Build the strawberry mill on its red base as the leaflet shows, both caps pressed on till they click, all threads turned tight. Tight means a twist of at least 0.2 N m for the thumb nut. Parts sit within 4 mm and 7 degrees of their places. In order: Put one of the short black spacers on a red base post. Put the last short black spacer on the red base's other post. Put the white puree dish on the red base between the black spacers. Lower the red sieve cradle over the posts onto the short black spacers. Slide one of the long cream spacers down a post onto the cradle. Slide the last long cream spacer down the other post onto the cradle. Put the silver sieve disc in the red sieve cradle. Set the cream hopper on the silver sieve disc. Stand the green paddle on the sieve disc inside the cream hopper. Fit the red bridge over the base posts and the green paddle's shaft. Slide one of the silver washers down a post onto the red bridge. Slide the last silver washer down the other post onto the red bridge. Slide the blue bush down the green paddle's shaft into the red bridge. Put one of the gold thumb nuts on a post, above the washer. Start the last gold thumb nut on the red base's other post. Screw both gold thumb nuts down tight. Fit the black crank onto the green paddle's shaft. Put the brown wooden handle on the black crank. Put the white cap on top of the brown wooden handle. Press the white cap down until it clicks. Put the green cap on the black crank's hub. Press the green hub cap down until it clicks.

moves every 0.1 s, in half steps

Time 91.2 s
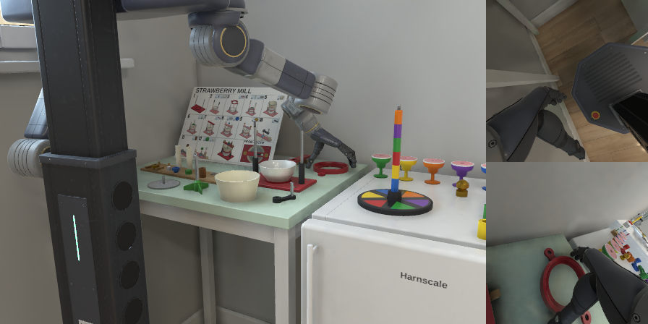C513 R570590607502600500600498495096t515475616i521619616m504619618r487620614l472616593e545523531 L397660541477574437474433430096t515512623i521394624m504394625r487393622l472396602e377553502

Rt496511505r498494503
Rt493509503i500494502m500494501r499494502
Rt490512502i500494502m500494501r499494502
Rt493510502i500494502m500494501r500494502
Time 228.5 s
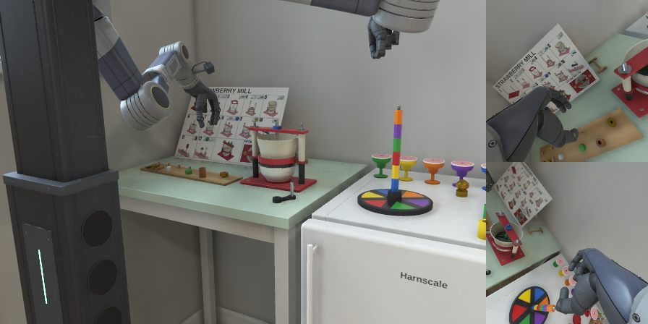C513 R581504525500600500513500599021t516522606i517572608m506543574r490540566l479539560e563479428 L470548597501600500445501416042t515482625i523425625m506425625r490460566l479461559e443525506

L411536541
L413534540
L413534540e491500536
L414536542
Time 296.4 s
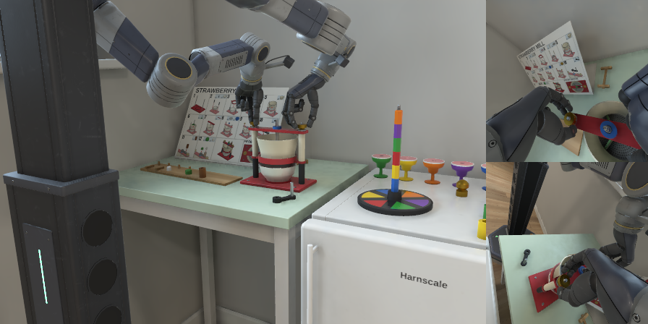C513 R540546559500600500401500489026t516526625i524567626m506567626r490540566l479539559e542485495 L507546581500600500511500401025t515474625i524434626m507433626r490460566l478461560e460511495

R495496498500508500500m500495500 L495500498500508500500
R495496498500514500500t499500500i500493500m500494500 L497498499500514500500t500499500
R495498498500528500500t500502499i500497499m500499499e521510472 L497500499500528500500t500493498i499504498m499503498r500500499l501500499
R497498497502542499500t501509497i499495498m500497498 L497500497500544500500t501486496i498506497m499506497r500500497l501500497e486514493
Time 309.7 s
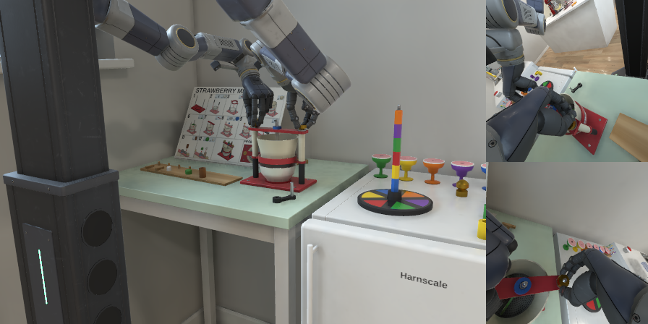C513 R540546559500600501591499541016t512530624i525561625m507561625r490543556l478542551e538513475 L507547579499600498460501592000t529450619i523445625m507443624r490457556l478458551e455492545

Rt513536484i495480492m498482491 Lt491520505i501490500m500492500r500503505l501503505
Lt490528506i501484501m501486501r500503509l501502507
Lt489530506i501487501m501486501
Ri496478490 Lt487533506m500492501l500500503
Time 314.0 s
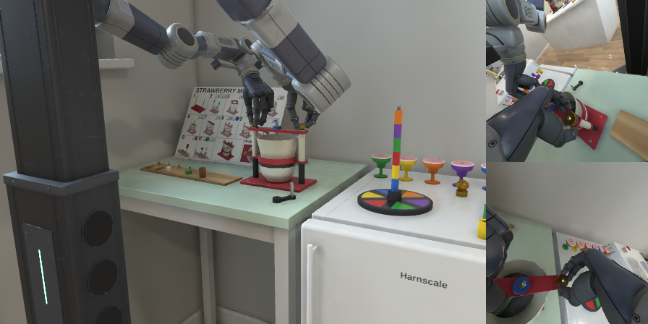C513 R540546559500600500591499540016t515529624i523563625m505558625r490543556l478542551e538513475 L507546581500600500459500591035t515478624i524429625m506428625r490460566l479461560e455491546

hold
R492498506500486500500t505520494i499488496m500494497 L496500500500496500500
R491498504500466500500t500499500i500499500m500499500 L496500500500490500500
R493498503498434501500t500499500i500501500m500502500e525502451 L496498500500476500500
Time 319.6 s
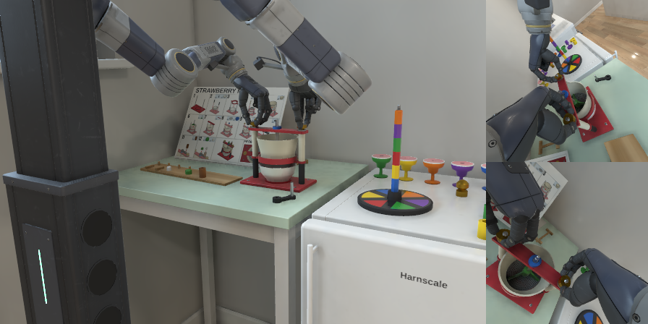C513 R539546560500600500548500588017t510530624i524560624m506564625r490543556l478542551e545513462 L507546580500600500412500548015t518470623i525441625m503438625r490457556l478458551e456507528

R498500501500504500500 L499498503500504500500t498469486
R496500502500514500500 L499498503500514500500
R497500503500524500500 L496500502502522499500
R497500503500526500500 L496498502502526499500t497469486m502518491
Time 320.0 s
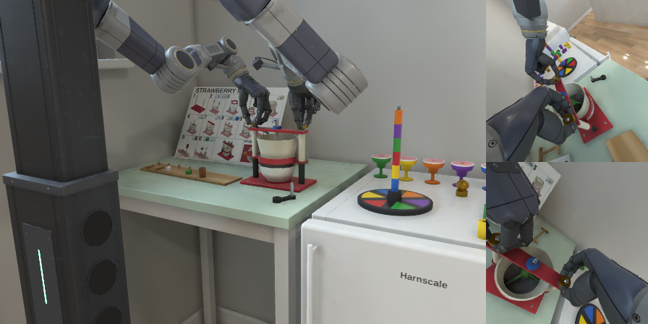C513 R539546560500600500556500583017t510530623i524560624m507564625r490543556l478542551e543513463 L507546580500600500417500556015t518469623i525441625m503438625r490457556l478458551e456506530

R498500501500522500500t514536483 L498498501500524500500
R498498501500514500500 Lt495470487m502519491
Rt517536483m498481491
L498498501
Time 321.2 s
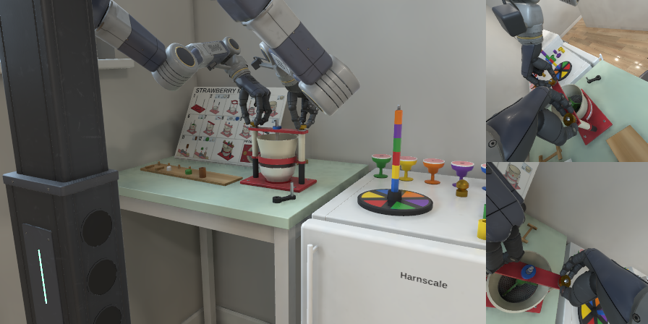C513 R539546560500600500574500568016t511530624i525559625m504563625r490543556l478542551e541514468 L507546580500600500423500564024t519473623i525437625m504433625r490457556l478458551e456504533

Rt516537482i496485493 Lt497505501i500489500m501495500
Lt497503501i499493500m502497500r500502507l501502506
R498498501500504500500 Li499498500l500501503
R498498501500510500500 Lr500500503l500500503
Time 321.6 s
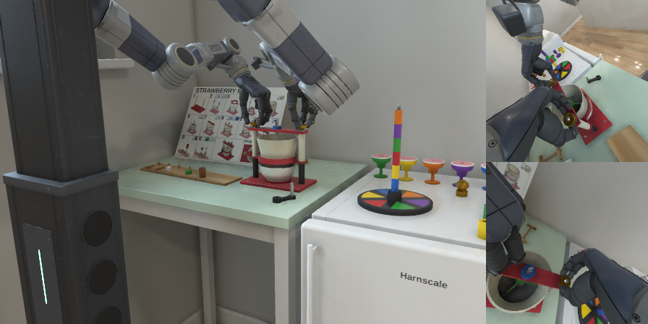C513 R539546560500600500575500567017t512530624i524560624m504563625r490543556l478542551e541514468 L507546580500600500424500564034t516478624i524428625m506429625r490460563l478460556e456504533

R499498503500516500500 Lt499500500r500500502l500500502
R499498503500520500500 Lr500500502
R498498496499520498500t493522489i497487495m502481491
R490496491500512500500t492513494m501485493 Lr500500502l501500501
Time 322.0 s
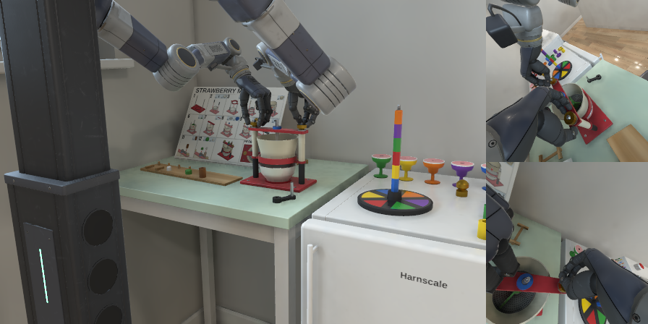C513 R541546561500600500582500557000t527551616i522556623m506557623r490543556l478542551e539514471 L507546581500600500424500564034t515478624i524429625m506429625r490459565l478460558e456504533

Rt493514493i498487495
R488496492t493514493i499485495m499484493
Rt493514492i499484494 Ll500501501
Rt495513493
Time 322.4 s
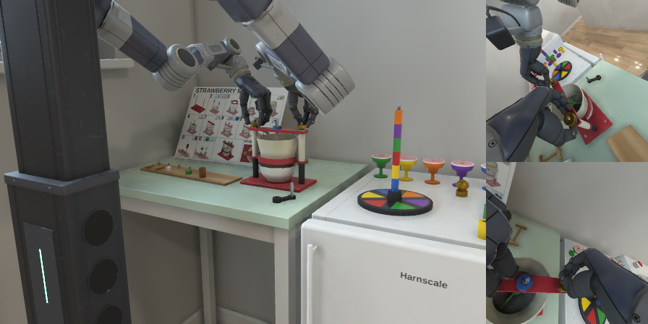C513 R540546561500600501583500556000t527552617i523557625m506558625r490543556l478542551e539514471 L507546581500600500424500564034t515478624i524429625m506429625r490459566l479460559e456504533

Rt494507497i498489495m499488494r500499502l500499501
Rt492489504i500502499m499501498r500497503l501499504 L495498498
Rt490473507i501512501m500511500r500498508l500499505
Rt489470507i501513501m500513500r500499505l501498507
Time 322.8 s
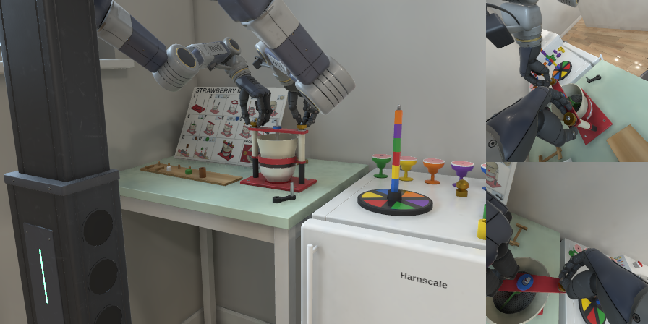C513 R540545561500600501583499556000t526549617i523564625m506564624r490540561l478540555e539514472 L507546581500600500424500564034t515478624i524429625m506429625r490459566l479461560e456504533

Rt487466508m500512501r500500503
Rt486464507m500505501r500500502
Rt484460506r500500502
Rt482457505i500501500m500499500r500500502
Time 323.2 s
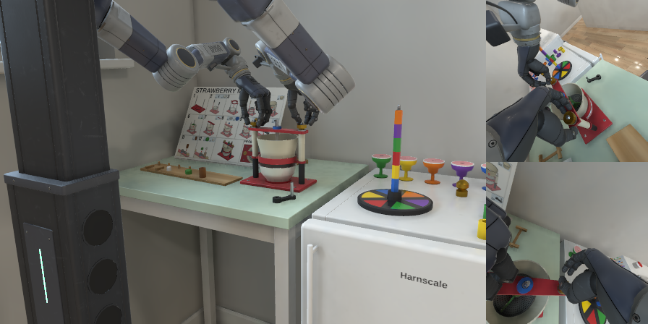C513 R541545562500600502583499555014t523543618i524571625m507572625r490541564l479539559e539513472 L507546581500600500423500564034t515478624i524429625m506429625r490459566l479461560e456504533

Rt481454504r500500502
Rt482456503
Rt493479500
Rt506513501
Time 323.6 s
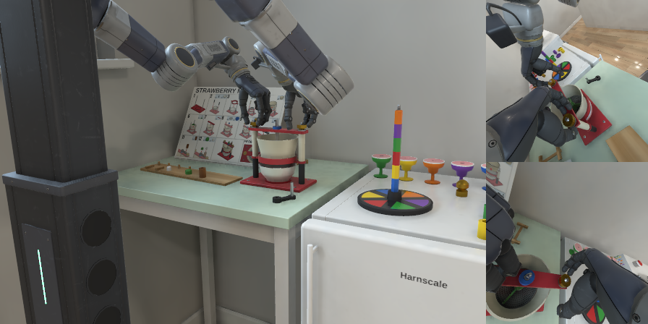C513 R539546560500600500583500556057t505500623i524571625m506572625r490540566l479539559e539514471 L506546580500600500424500564034t515478624i524429625m506429625r490459566l479461560e456504533

Rt510522502
Rt509519501
hold
hold
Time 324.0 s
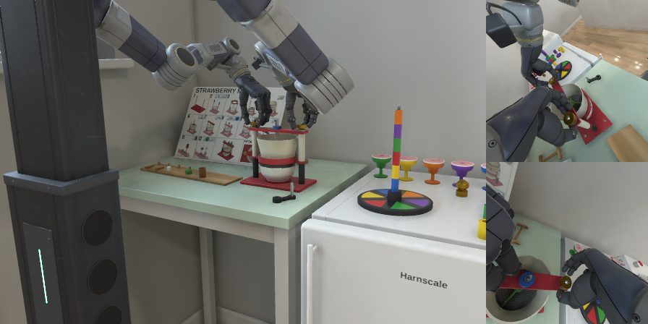C513 R539546561500600500583500556036t515521625i524571625m506572625r490540566l479539559e539514472 L507546581500600500424500564034t515478624i524429625m506429625r490459566l479461560e456504533

R498496496
R498496496
hold
hold
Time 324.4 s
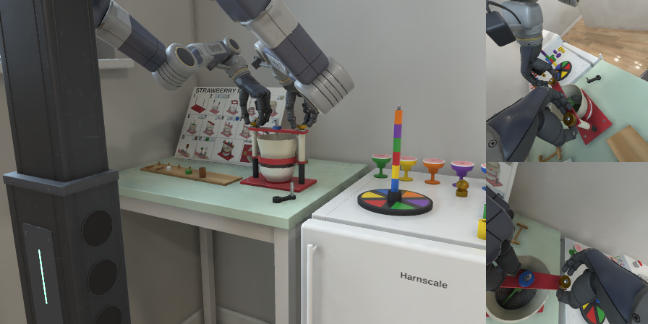C513 R539546560500600500583500556035t515522624i524571625m506572625r490540566l479539559e539514471 L507546581500600500424500564034t515478624i524429625m506429625r490459566l479461560e456504533

hold
hold
R498470496500498500500t500497500i500503500m500503500e513484505 L498472496500496500500t500504500i500497500m500496500
R503440492500494500500e523474508 L498450496500490500500
R519424479500484500500e530474490 L495454489500478500500
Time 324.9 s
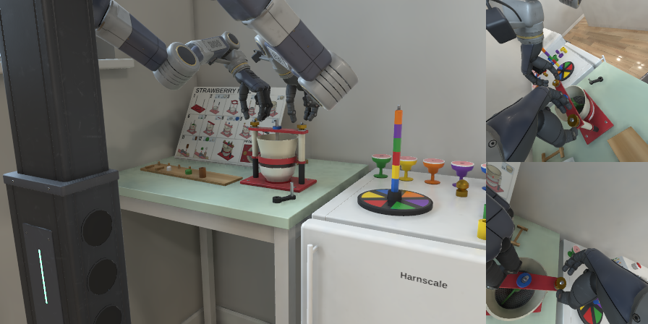C513 R540539560500600500582500558039t515520624i524574625m507574625r490540566l479539559e542511472 L507540581500600500421500562039t515480624i524426625m506426625r490459566l479461560e457503532

R538418465500474500500i500501500 L493470479500468500500
R551420455500468500500 L495482472500464500500
R557426449500466500500 L495490467500464500500
R560432447500466500500 L494498466500464500500
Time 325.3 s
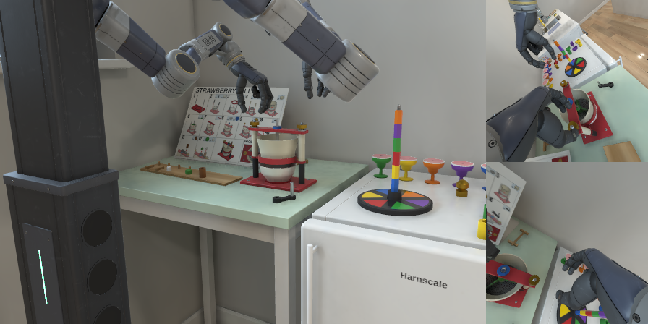C513 R549524552500600500569500572040t515519624i524574625m507574625r490540566l479539559e549507462 L506536576500600500409500542041t515481624i524426625m506425625r490459566l479461560e458509522

R562436446500466500500e533472443 L493502466500464500500
R564438445500466500500 L492504464500464500500
R566440445500466500500 L493506462500464500500e486524441
R563444444500466500500 L493510462500464500500e484524440
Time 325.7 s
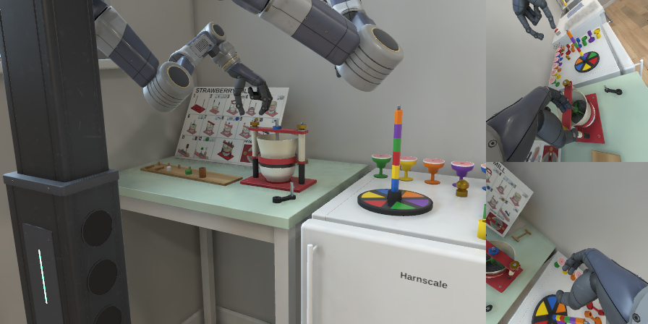C513 R563510540500600501548500588040t515519624i524575625m507574625r490540566l479539559e556501450 L505537568500600500401500515041t515481624i524426625m506425625r490459566l479461560e455516509

R563448444500466500500 L490512461498464501500
R557462450499466498500 L490512461498464501500
R548478459499468498500 L492514460500464500500
R532504472500476500500 L492514460500464500500
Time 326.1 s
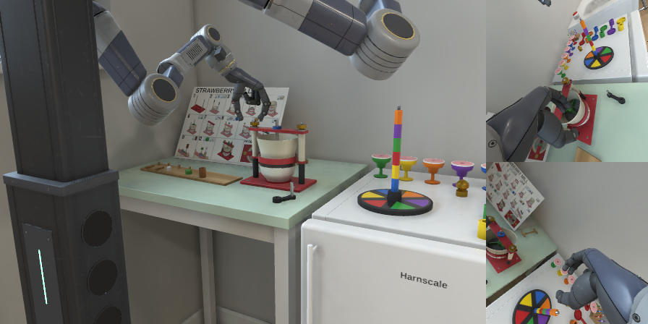C513 R579500528500600500521500598040t515519624i524575625m507574625r490540566l479539559e559496443 L504540559500600500401500483041t515481624i524426625m506425625r490459566l479461560e448522496

R515524483500482500500 L493514462500464500500
R503520492 L495514461500464500500
R499506498 L495516461500464500500e461514458
L497516462500464500500
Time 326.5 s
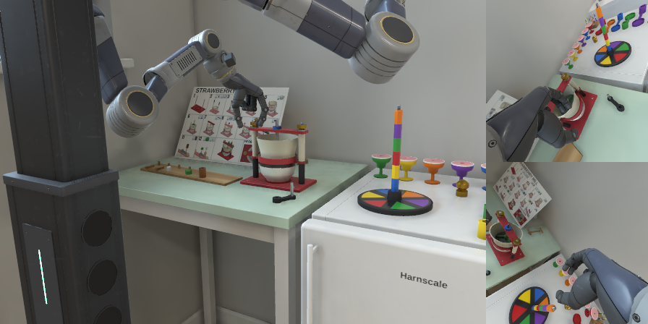C513 R581504525499600501513500599040t515519624i524575625m507574625r490540566l479539559e558497441 L503543550500600500410500457041t515481624i524426625m506425625r490459566l479461560e438527486

L500516463500464500500
L501516465500464500500
L502518467498464501500
L505518465498464501500
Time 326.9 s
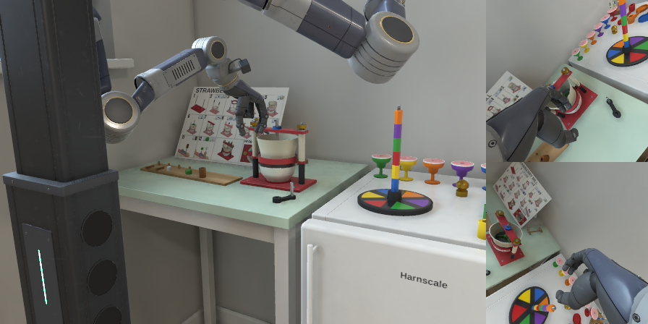C513 R581504525499600500513500599040t515519624i524575625m507574625r490540566l479539559e558497441 L504547542500600500425500434041t515481624i524426625m506425625r490459566l479461560e430528480

L506518467500464500500
L509518470500464500500
L512520471500464500500e501496493
L517520473500464500500e506500508
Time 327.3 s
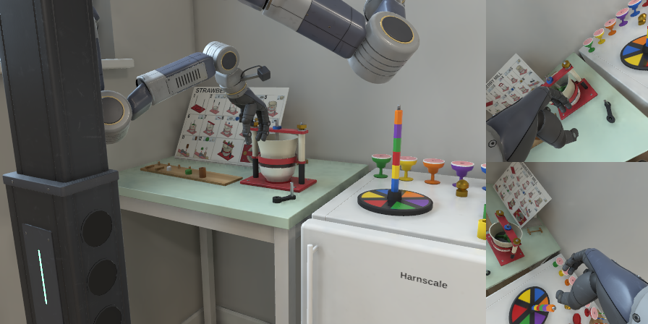C513 R581504525500600500513500599040t515519624i524575625m507574625r490540566l479539559e558497441 L506551536500600500446500416041t515481624i524426625m506425625r490459566l479461560e428528476

L519522477500462500500e517496504
L522524480499462498500
L525524481499464498500
L525526481500464500500
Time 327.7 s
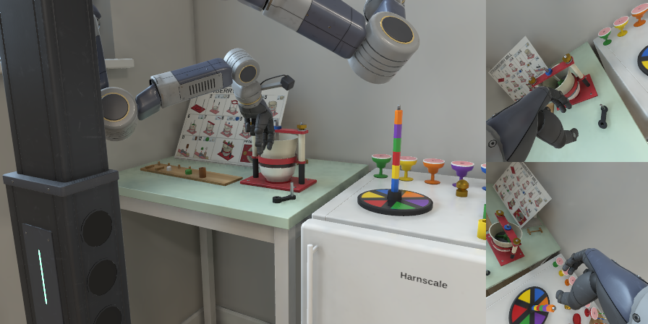C513 R581504526500600500513500599040t515519624i524575625m507574625r490540566l479539559e558497441 L512557531500600500472500404041t515481624i524426625m506425625r490459566l479461560e433526475

L523530482500464500500
L520534485499464498500
L517538489499464498500
L515542489500464500500
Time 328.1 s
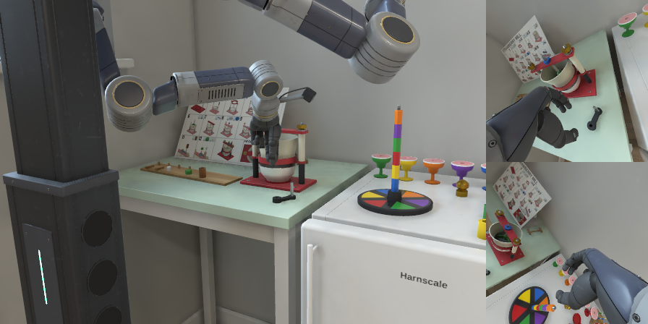C513 R581504525500600500513500599040t515519624i524575625m507574625r490540566l479539559e558497441 L517564528500600500496500400041t515481624i524426625m506425625r490459566l479461560e442520474

L513546490500464500500
L508550492500464500500
L502550495499468498500
L499542498499476498500
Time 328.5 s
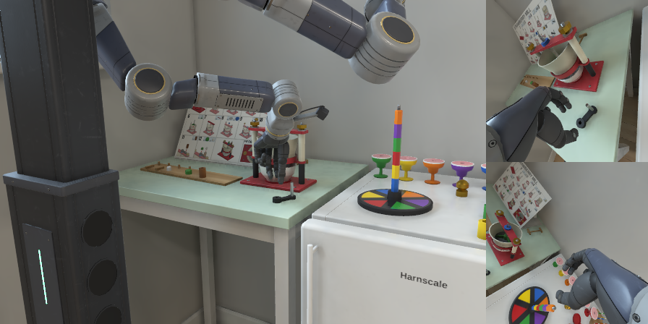C513 R581504526500600500513500599040t515519624i524575625m507574625r490540566l479539559e558497441 L519575527500600500524500403041t515481624i524426625m506425625r490459566l479461560e451515478

L497534499500482500500
L497524499500490500500
L497516499
L497508499
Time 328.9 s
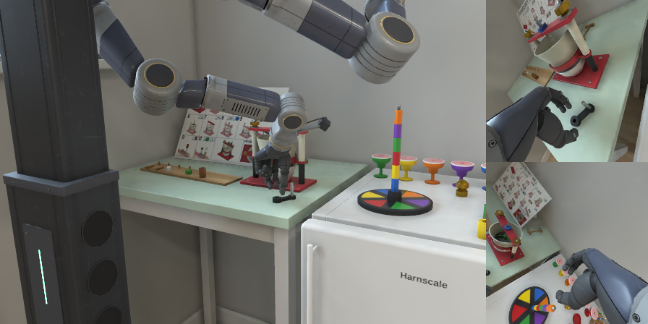C513 R581504526500600500513500599040t515519624i524575625m507574625r490540566l479539559e558497441 L520582526500600500534500406041t515481624i524426625m506425625r490459566l479461560e454513481

L497502499
hold
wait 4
R496500502
hold
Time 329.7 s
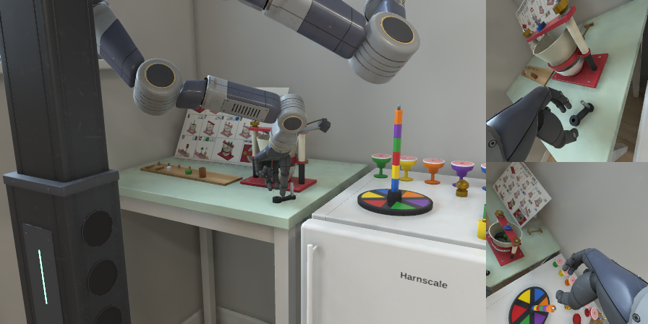C513 R581504526500600500513500599040t515519624i524575625m507574625r490540566l479539559e558498442 L520583526500600500534500406041t515481624i524426625m506425625r490459566l479461560e454513482

hold
hold
L496510500t500496500m500501500
L493522499t500492499i499503500m500503499r500500498l500500498
L493526499t500497500i499500500m500501500r500500499l501500500
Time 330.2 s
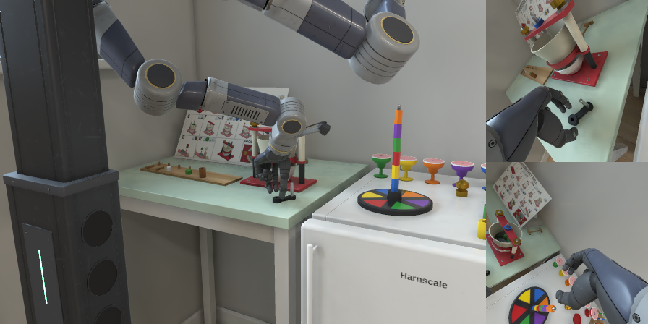C513 R581504526500600500513500599040t515519624i524575625m507574625r490540566l479539559e558498442 L519585526500600500534500406037t515478624i524426625m506426625r490459566l478461559e454514482

L496520500499500498500t500502500i500501500r500501500
L497510499r500500501l500500501
hold
hold
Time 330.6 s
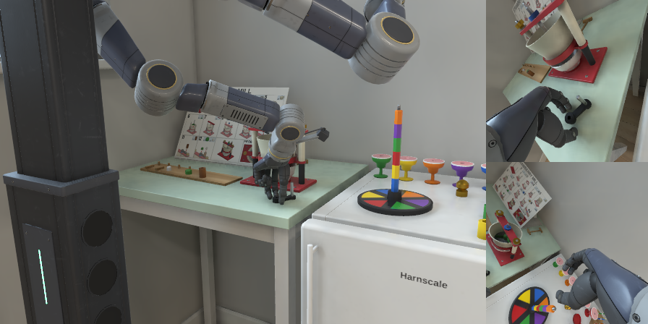C513 R581504526500600500513500599040t515519624i524575625m507574625r490540566l479539559e558498442 L519588526501600500534500406038t515480624i524427625m506426625r490460566l478461560e454514483

hold
Lt500495500i500504500m500505500
hold
Li500504500m500505500
Lt500496500i500504500m500505500
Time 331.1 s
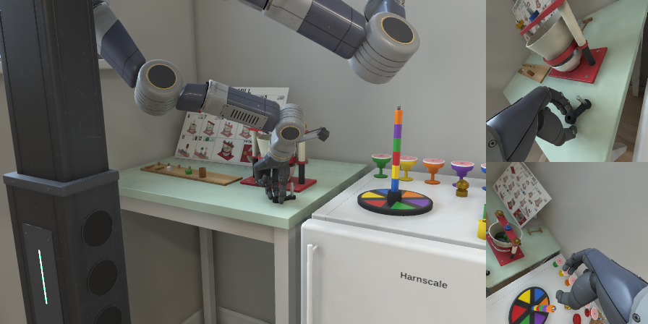C513 R581504526500600500513500599040t515519624i524575625m507574625r490540566l479539559e558498442 L519588526501600500534500406029t515475624i524431625m506431625r490460566l478461560e454514483

Li500504500m500505500
Lt500497500i500504500m500505500
Lt500496500i500504500m500505500
Li500504500m500505500
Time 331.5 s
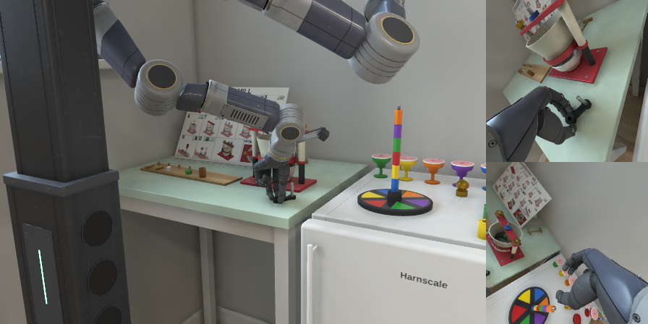C513 R581504526500600500513500599040t515519624i524575625m507574625r490540566l479539559e558498442 L519588526501600500534500406021t515472624i524436625m506437626r490460566l478461560e454514483

Lt500499500i500504500m500503500
Li499500500m500501499
Lt500492498i499502499m500503498r500500499l501500499
Lt501485496i499504498m500506497r500500497l501500497
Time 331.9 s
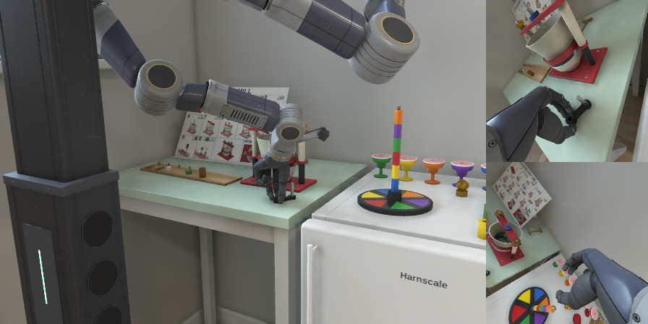C513 R581504526500600500513500599040t515519624i524575625m507574625r490540566l479539559e558498442 L519588526501600500534500406019t515472624i523437625m506439625r490460566l479461560e454514483

Lt501482495i499507498m500508497
Lr500500497l501500497
L496494502i499508498m499509497r500500497l501500497
L496484502r500500497
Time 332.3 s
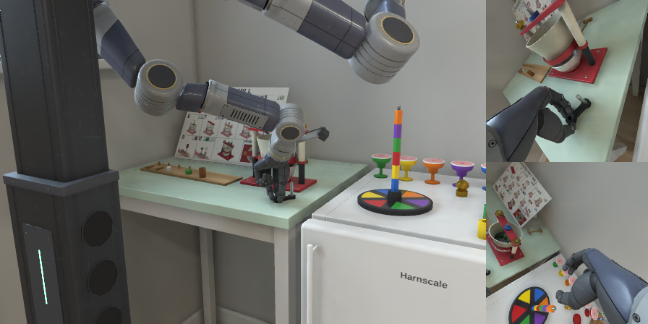C513 R581504526500600500513500599040t515519624i524575625m507574625r490540566l479539559e558498442 L519588526501600500534500406016t516469624i524437625m506439625r490460562l479461556e454514483

L497468499500502500500r500500497l500500498e498494486
L497452499500506500500r500500497l500500498e495496476
L496434502500512500500
L496420506500520500500
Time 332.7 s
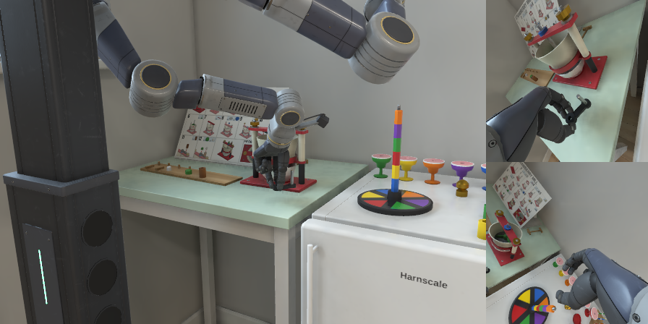C513 R581504526499600500513500599040t515519624i524575625m507574625r490540566l479539559e558498442 L519578527501600500530499404015t516469624i524438625m505440625r490460559l479461553e451514478

L498410516500526500500m500507497r500499498l500499499
L499410529500532500500
L501414539500534500500
L501422545500534500500i499508497r499499499l500499499e504496498
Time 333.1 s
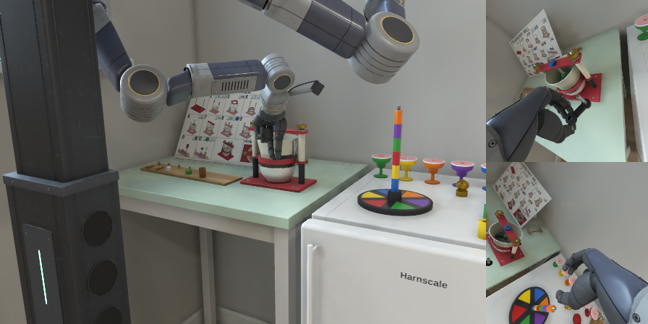C513 R581504526499600500513500599040t515519624i524575625m507574625r490540566l479539559e558497442 L520558532501600499507499400015t516469624i524438625m505440625r491459557l479460552e448516476

L501430549502534499500
L501436554502534499500
L500442558500534500500r500498499l500499499
L502444562500534500500
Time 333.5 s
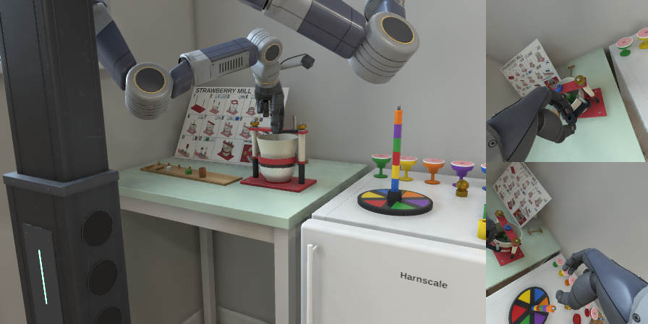C513 R581504526500600500513500599040t515519624i524575625m507574625r490540566l479539559e558497442 L521544544500600499481499402015t516469624i524438625m505440625r490458556l478459551e451515478

L503448564502534499500
L502452562502534499500
L501458560500536500500
L500462558500536500500
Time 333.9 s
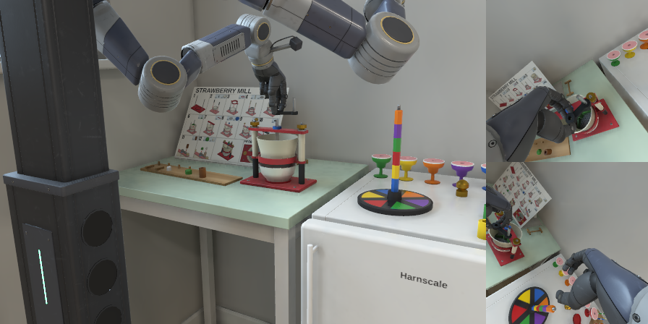C513 R581504526500600500513500599040t515519624i524575625m507574625r490540566l479539559e558498442 L522535557500600499459499409015t516469624i524438625m505440625r490457556l478458550e457512486

L501472554502534499500e528478536
L500484548501530497500
L499502535499526498500
L499520520500520500500
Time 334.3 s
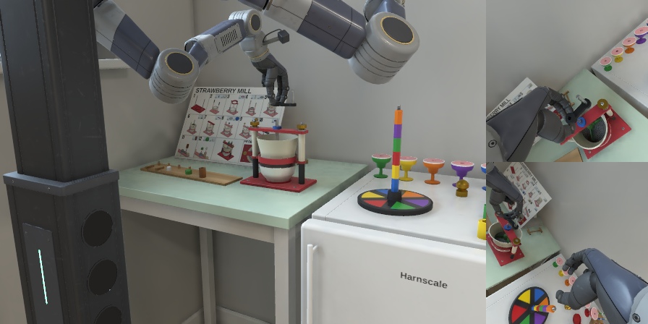C513 R581504526500600500513500599040t515519624i524575625m507574625r490540566l479539559e558498442 L523530569500600499436499423015t516469624i524438625m505440625r490457556l478458550e461508493

L497526508502512499500
L496522500500506500500
L497514497500502500500
hold
